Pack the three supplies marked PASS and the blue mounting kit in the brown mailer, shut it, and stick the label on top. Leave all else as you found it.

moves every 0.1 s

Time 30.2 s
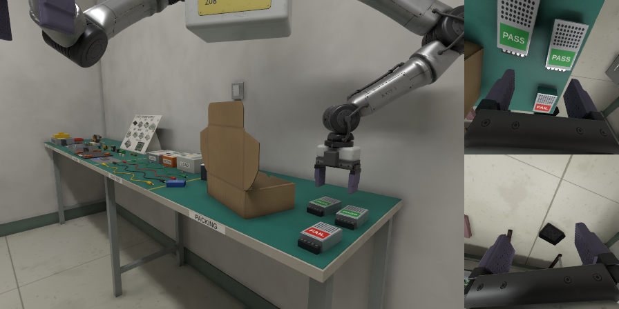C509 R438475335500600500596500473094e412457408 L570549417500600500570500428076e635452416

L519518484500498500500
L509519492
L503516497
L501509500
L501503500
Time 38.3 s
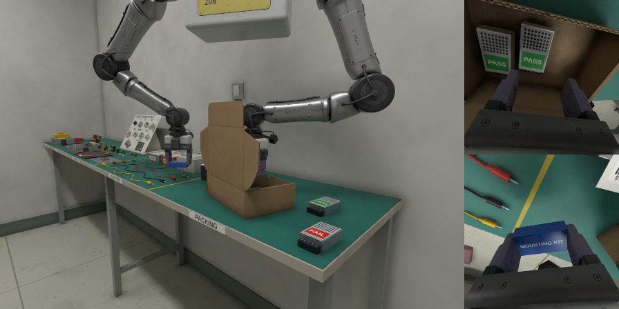C509 R451549501500600500599500487069e385456513 L519547452500600500550500414071e597486431

R539488516500515500500e524511518 L546496479500497500500
R544493515500516500500e530515518 L550501477500496500500
R546496512500516500500 L550502476500496500500
R544498503500515500500 L549502476500496500500
R542498492500515500500 L548502477500496500500e536467485
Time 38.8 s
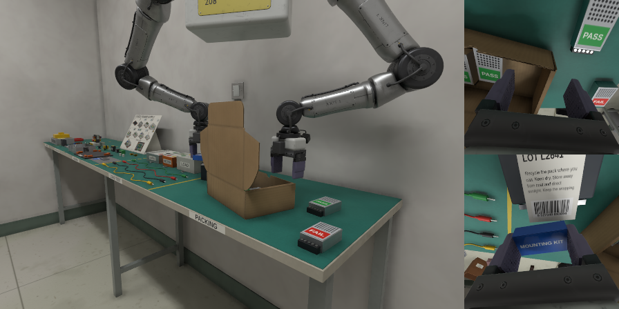C509 R474545508500600500591500459069e402463523 L545546440500600500556500417076e620471424

R538499479500516500500 L544506479500497500500
R536498470500516499500e535520499 L538511481500497500500
R534498465500516499500e535520494 L529517487
R533498460500515500500e538521492 L519522490500499500500
R533499459500515500500e541520491 L510521495500499500500
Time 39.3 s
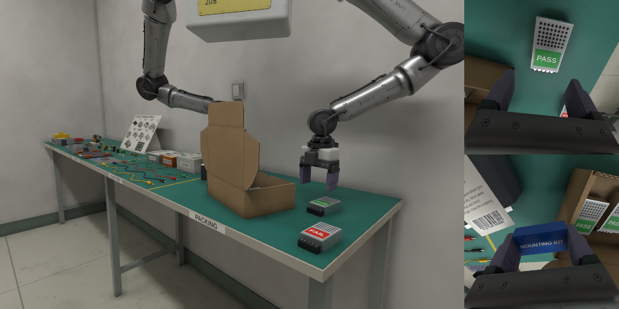C509 R494544492500600500575500434069e422474523 L564553432500600500560500420076e630460420

R533499459499516500500e542518489 L504517498
R532499461499516500500e543516487 L501509500
R531500462500514500500e542514485 L500503500
R527505468500512500500e536512485 L500500500
R520509475500510500500
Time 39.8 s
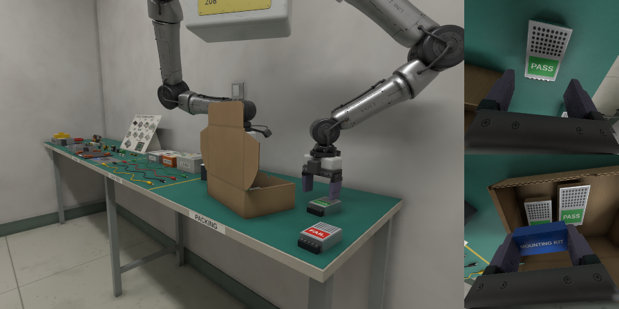C509 R511545471500600500554500416069e445482516 L565558431500600500560500420076e629462421

R511511485500506500500
R506510492
R502506497500501500500
hold
hold
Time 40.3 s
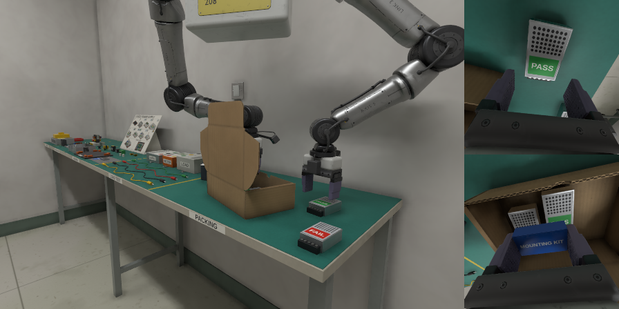C509 R515549467500600500549500413069e450484513 L565558431500600500560500420076e629462421

hold
hold
R500509501
R500519501 L500502500500500500493
R500526500 L500509500
R500527500e501504490 L500517500
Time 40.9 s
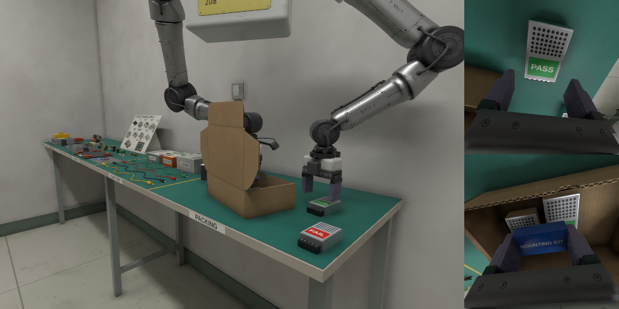C509 R515556467500600500549500413069e451485512 L565560431500600500560500420076e628462421

R500520500 L500521500500499500500
R500511499500500499512 L499520500500499500469
R500505500 L500512501
L500504501
hold
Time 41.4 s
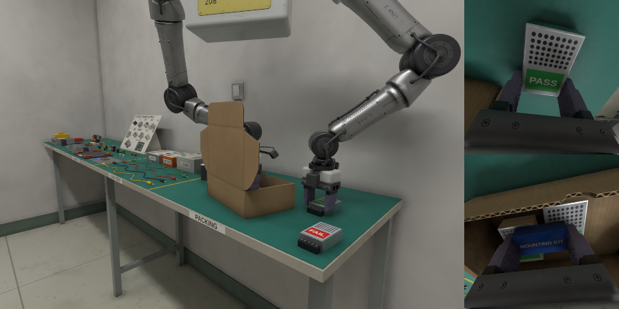C509 R515562467500600500549500413074e451486509 L565567431500600500561500421056e625466422

hold
hold
R500498500 L501499500
R500489501 L501490500
R501477501500499500460 L500477500
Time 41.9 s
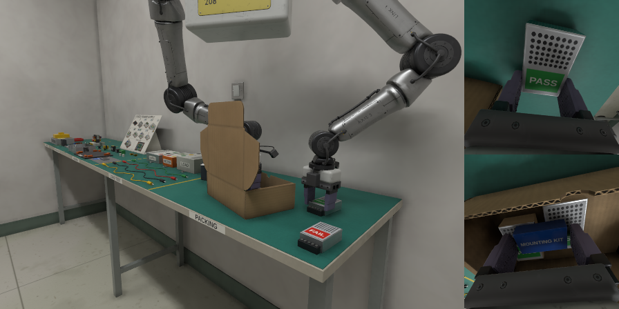C509 R515561467500600500549500413081e451485510 L565567431500600500561500421056e626465422

R503465505499497500460 L499463501500501500500
R504459510499493500460e492494513 L497454501
R506459519498487500460e490494512 L491456502500502500500
R508463525497481500460e490494512 L482464503500503500500
R509467533496477500460e489493512 L472475507500504500500
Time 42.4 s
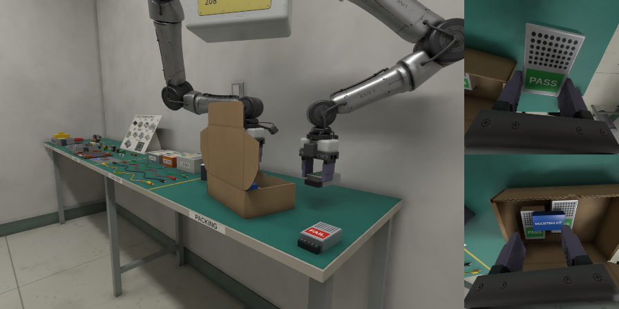C509 R517540475501600497564497424053e447482517 L561544432500600500558500419055e632458420

R508469536496474500464e488494510 L463485509500504500500
R500472531496473500500e483496506 L454493510500504500500e468532500
R491474523496473501500e478497502 L449498510500503500500e460536501
R480477513496473502500e470498497 L448500510500503500500
R471479507496473502500e462498492 L451502511500504500500
